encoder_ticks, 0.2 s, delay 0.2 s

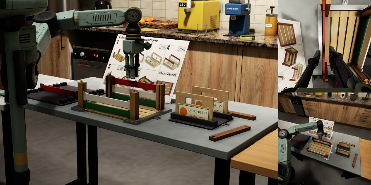R joints -38 112 84 93 68 94 32, 733 -104 135, 1 0 -100, -100 -2 -1, 26. Torso joints 591. Base. Camera -775 -1318 522, 76 60 -24, 62 -79 1
1615,3324,3005,3106,2821,3121,2412,26,591,0,0,2048

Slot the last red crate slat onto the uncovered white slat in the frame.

1473,3331,2948,3154,2803,3153,2486,26,591,0,0,2048
